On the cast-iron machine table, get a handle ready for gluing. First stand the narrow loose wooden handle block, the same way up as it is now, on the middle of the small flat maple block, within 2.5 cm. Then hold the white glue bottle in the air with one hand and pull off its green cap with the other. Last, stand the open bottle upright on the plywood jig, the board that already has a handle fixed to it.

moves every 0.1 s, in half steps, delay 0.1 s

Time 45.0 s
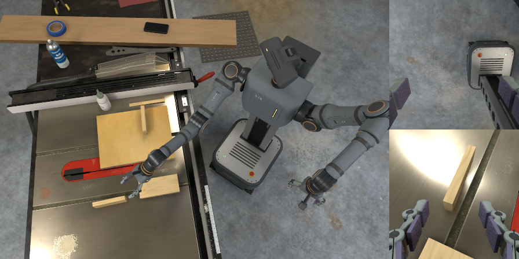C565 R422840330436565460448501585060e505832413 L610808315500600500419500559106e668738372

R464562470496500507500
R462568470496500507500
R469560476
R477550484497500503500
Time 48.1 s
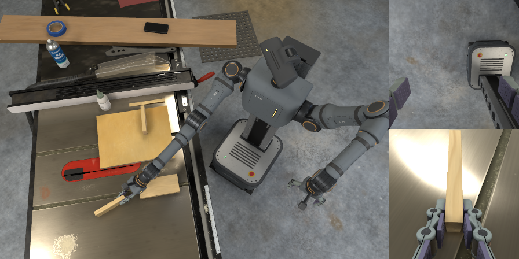C565 R413856323433562459448500585018e502823410 L610808315500600500419500559106e668738372

R544460507498494501500
R567450511500490500500
R593448524500486500500
R610456538500484500500
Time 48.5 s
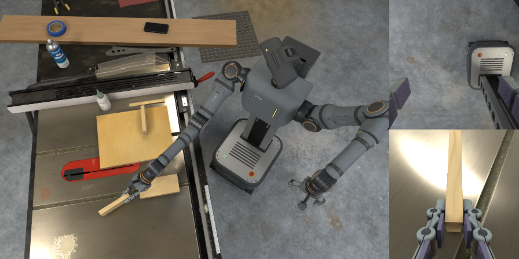C565 R425848325436562454442501582018e507836413 L610808315500600500419500559106e668738372

R618470555500482500500
R618478563500482500500
R616488571502480500500
R614494572502480500500
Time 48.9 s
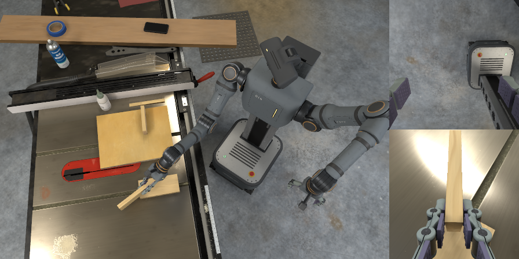C565 R447845336441561447433500574018e519852421 L610808315500600500419500559106e668738372

R609502575502482500500
R597506572500486500500 L501498502
R577510561500490498500
R552508546500494498500
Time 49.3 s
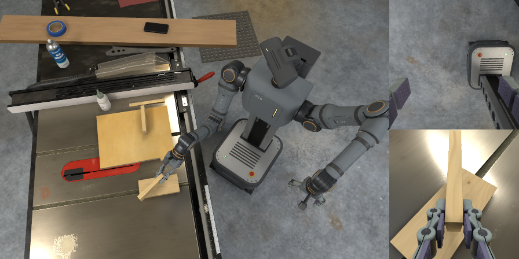C565 R462846347445561443428500569018e532863429 L610808315500600500419500559106e668738372

R527506525
R510504511500498500500
hold
R501498502
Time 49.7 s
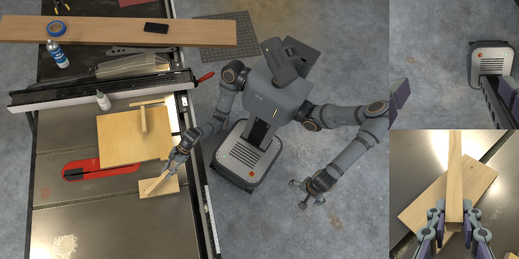C565 R465847350447562442426500568018e535864431 L610808315500600500419500559106e668738372

hold
hold
R500502502
R500510502
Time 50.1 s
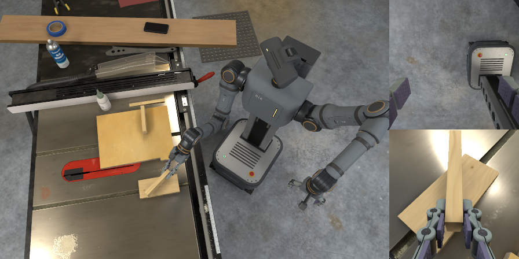C565 R466847350447562442426500568018e535865431 L610808315500600500419500559106e668738372

R499520504
R501526504
R501524504
R501520502500500500532
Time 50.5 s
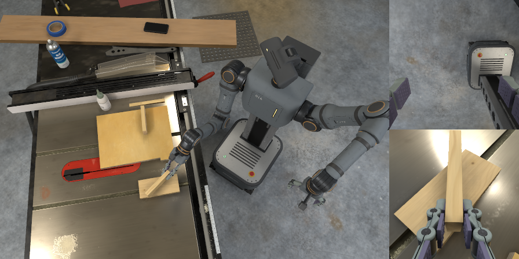C565 R466852351447562442426500568018e536866434 L610808315500600500419500559106e668738372

R500510502
hold
hold
hold
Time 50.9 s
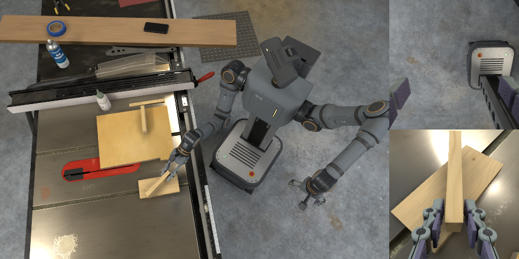C565 R466853350447562442426500568039e536866434 L610808315500600500419500559106e668738372

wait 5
R500500502
hold
hold
R496486499
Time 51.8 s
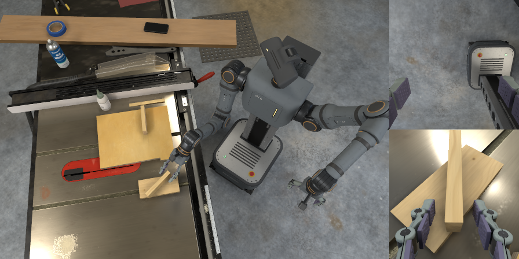C565 R465853350447562442426500568050e536866434 L610808315500600500419500559106e668738372

R491472494
R483446487500502500500
R471428482500506500500
R455420482500514500500
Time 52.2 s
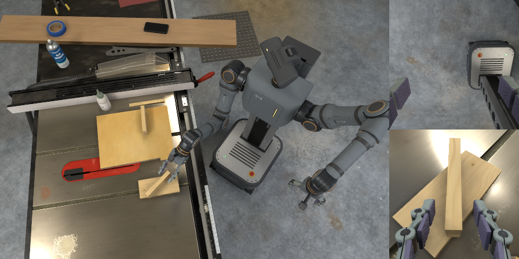C565 R463847349446562442427500568050e531863429 L610808315500600500419500559106e668738372

R441426487500522498500
R428438498502534499500
R421446509503540497540
R418452512502546499540
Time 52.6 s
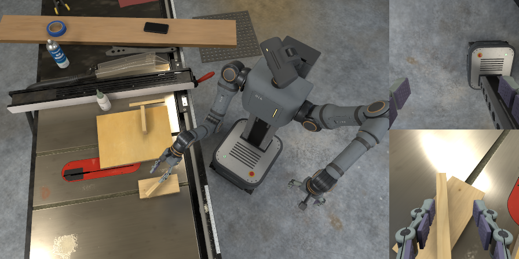C565 R452835346439563452438500579050e521853420 L610808315500600500419500559106e668738372

R418454514500546498540
R417456516500548498540
R420458523501546496540
R426470541501544496528
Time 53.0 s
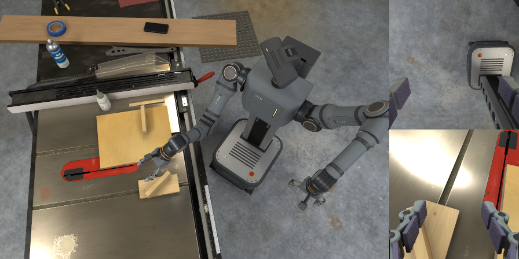C565 R436826349429565474466500594091e512842414 L610808315500600500419500559106e668738372

R430482563500542498500
R438498592500540500500
R443508611500540500500
R448516625500538500500
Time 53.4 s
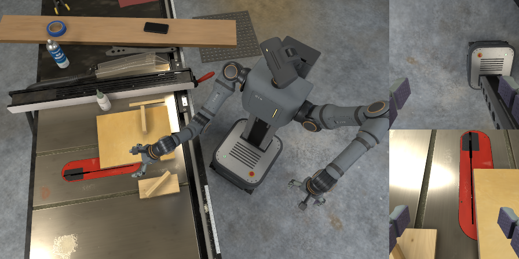C565 R424825363425566493491500600106e505838417 L610808315500600500419500559106e668738372

R449518627500538498500
R451518628500538498500
R451518628500538498500
R451520628500538498500
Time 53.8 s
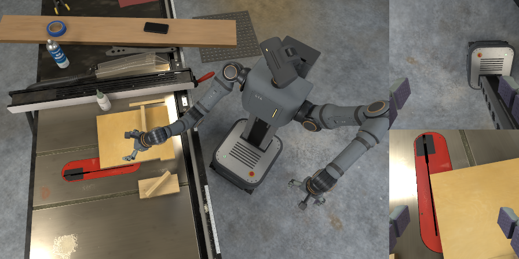C565 R415828385427567510514500599106e497841429 L610808315500600500419500559106e668738372

R451518628500538498500
R451518628500538500500
R451518628500538500500
R452518626500538498500
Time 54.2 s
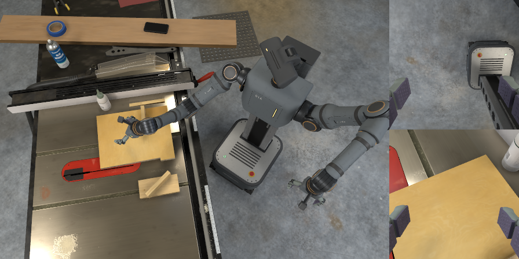C565 R405832408431567527537501593106e489840443 L610808315500600500419500559106e668738372

R454518626500538498500
R455516621500536498500
R459514613500534500500
R467510589500526500500
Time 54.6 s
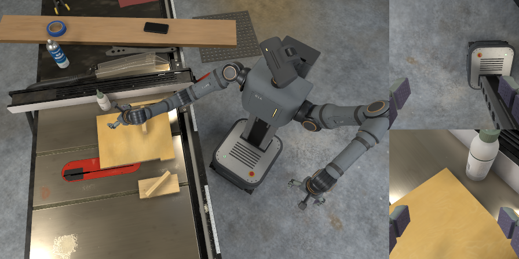C565 R398835428439568540555500583106e483836454 L610808315500600500419500559106e668738372

R478506563500518500500
R490502532500510500500
R499498514
R503498503
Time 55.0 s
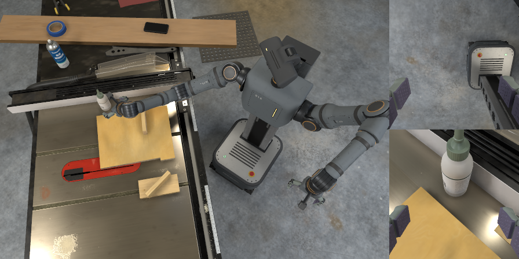C565 R393837438444568547564500577106e482834458 L610808315500600500419500559106e668738372

hold
hold
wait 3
R504496499
hold
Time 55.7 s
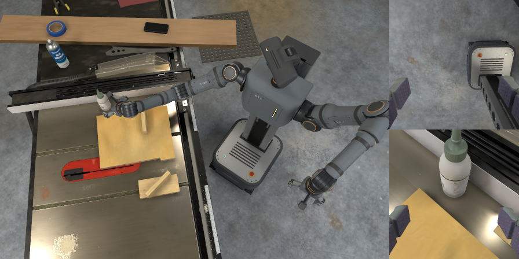C565 R394837438444568547564500577106e482834458 L610808315500600500419500559106e668738372

hold
R502498500
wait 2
R494502509500500500474
R483508518500502500500
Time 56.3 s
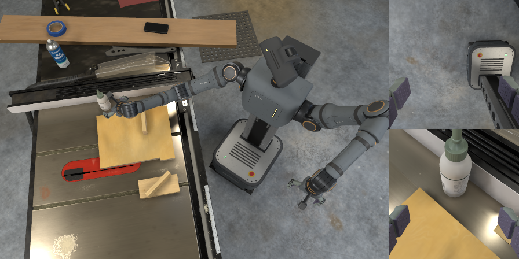C565 R393837438444568547564500577106e482834458 L610808315500600500419500559106e668738372

R462518536500504500500
R447526548500506502500
R438530557501506502500
R439528555
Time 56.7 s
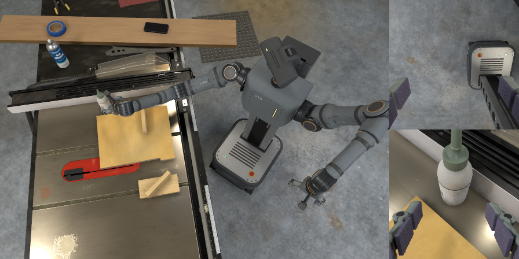C565 R385842446446568549567500575080e480831459 L610808315500600500419500559106e668738372

R449524547501502502500
R462516536500502502500
R475510525
R485504517
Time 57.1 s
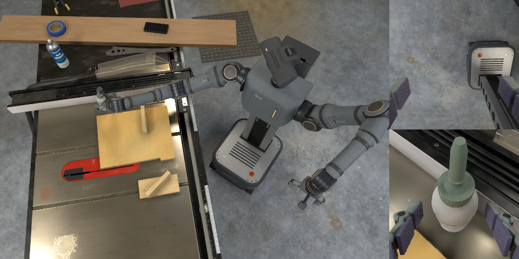C565 R377846452446568550568500573080e479827458 L610808315500600500419500559106e668738372

hold
hold
hold
R502496500500500500466
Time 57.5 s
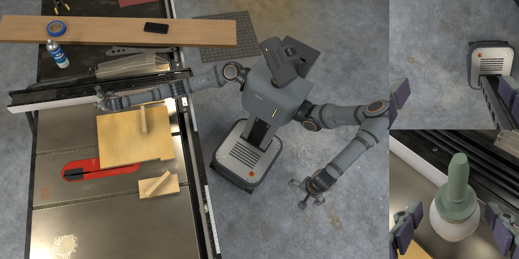C565 R376846454446568550568500574080e478827458 L610808315500600500419500559106e668738372

hold
hold
hold
hold
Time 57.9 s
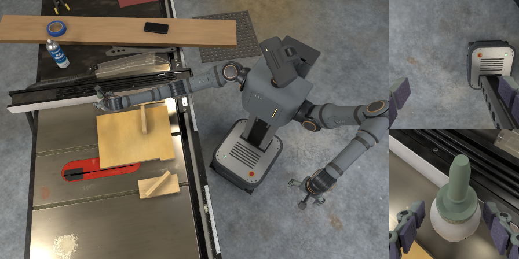C565 R375846453446568550568500574064e478827458 L610808315500600500419500559106e668738372

hold
hold
hold
R504498501500500500493
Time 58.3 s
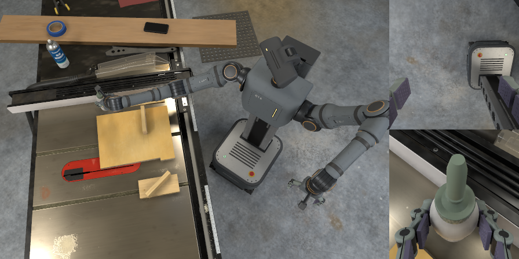C565 R375846453446568550568500574051e478827458 L610808315500600500419500559106e668738372

R504498501500500500504
hold
hold
hold
hold
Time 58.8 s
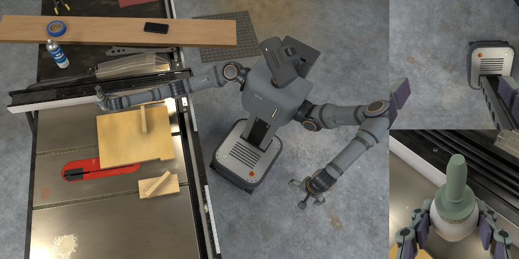C565 R376846453446568550568500573051e478827458 L610808315500600500419500559106e668738372

hold
R502484500
R502470500
R505444497500496500500
R511430488500494500500
R523428465500484502500
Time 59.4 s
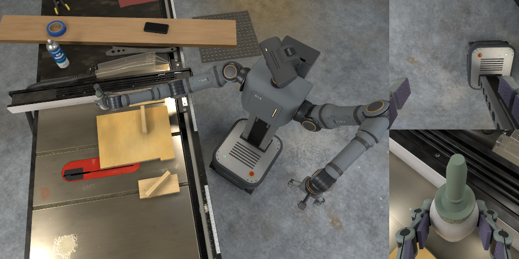C565 R376839453445568549566500575051e478825457 L610808315500600500419500559106e668738372

R536440441500476502500
R548460417502466500500
R556472403500460500500
R562482394500456500500
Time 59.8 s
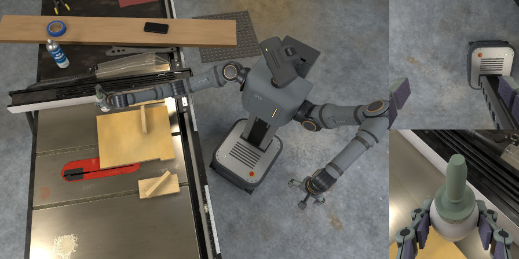C565 R383831439437567538551500586051e479829459 L610808315500600500419500559106e668738372

R564482392500454500500
R568482395500454500500
R570482394500454498500
R572482394498454500500
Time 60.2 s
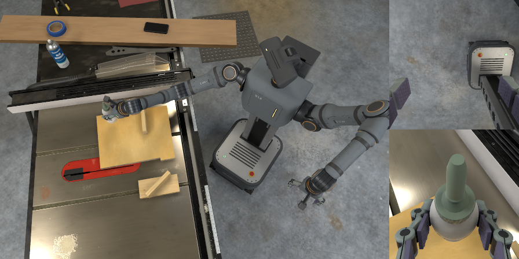C565 R396827418428567517522499598051e482835458 L610808315500600500419500559106e668738372

R572482394498454500500
R572482394500454500500
R572482394500454498500
R572482394500454500500
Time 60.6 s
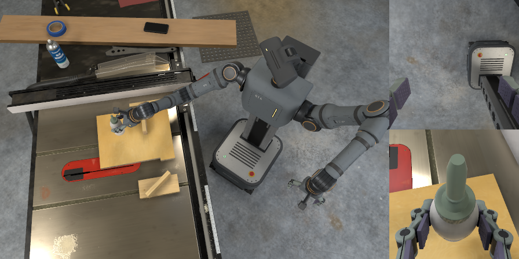C565 R407825401426568499498499600051e486839452 L610808315500600500419500559106e668738372

R572480394498452500500
R572480394498452500500
R572480394498454500500
R572482394500454500500
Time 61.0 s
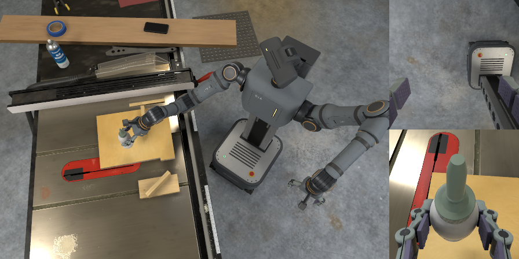C565 R419822382430568478469500595051e490842442 L610808315500600500419500559106e668738372

R574480395500454500500
R574480397498454500500
R573480399498454500500
R576486402498454500500
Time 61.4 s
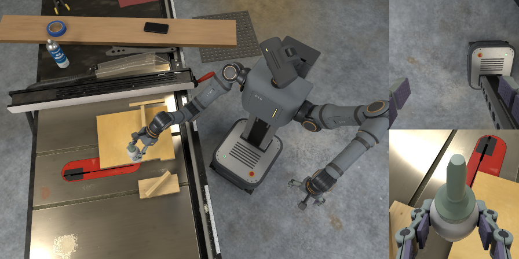C565 R434819361441568457441500581051e497842430 L610808315500600500419500559106e668738372

R581490407500454500500
R587500417500454500500
R592504422498454500500
R595510427498454500500
